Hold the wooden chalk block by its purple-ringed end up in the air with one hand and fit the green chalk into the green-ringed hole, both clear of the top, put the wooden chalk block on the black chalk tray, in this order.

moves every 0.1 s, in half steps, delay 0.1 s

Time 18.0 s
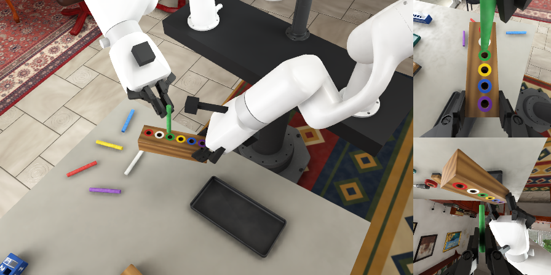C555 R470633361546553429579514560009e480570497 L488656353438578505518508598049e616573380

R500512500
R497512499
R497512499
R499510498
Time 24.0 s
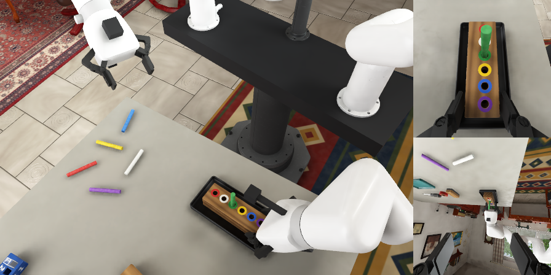C555 R450635387545553428579514560089e477564512 L519679314457585532560500580067e626599358

L502498499
L505492497
L508484494
L514468488
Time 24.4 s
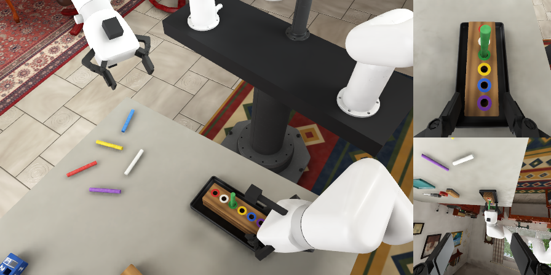C555 R450635387545553428579514560089e477564512 L520679314457585532560500580069e627599358

L521456483500500500507
L529438477
L534430474500502500517
L536418473
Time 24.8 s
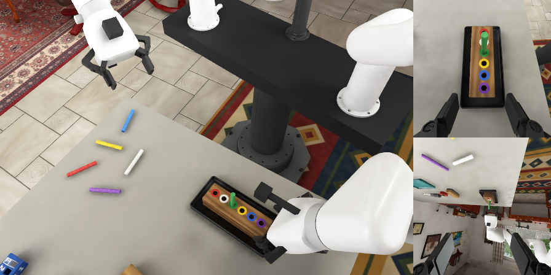C555 R450635387545553428579514560089e477564512 L524669310457585531560500580078e628596360

L535420476502502499506
L527432478
L520454486
L510478493
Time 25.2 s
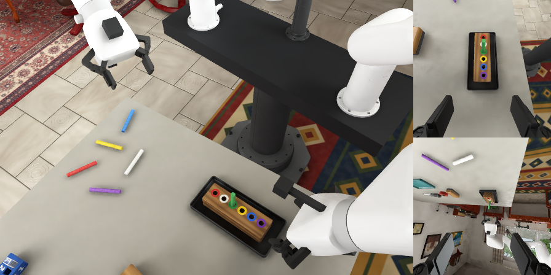C555 R450635387545553428579514560089e477564512 L530655306458585532560500580089e630593364

hold
hold
hold
hold
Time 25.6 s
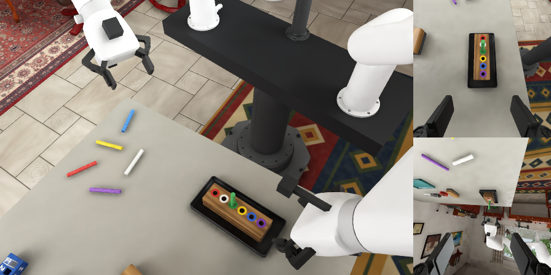C555 R450635387545553428579514560089e477564512 L531653306458585532560500580089e629592364

hold
L500500500
hold
hold
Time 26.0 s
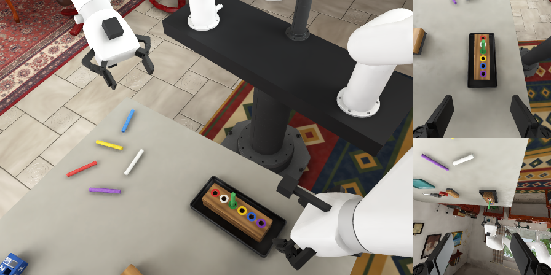C555 R450635387545553428579514560089e477564512 L531654305458585532560500580089e629592364

hold
hold
hold
hold
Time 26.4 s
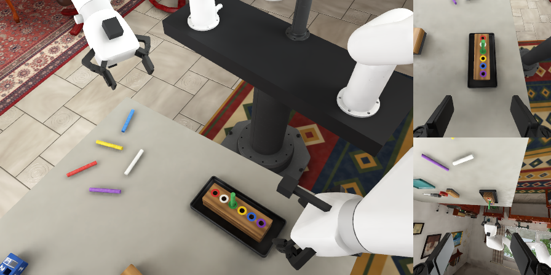C555 R450635387545553428579514560089e477564512 L531654305458585532560500580089e629592364

done
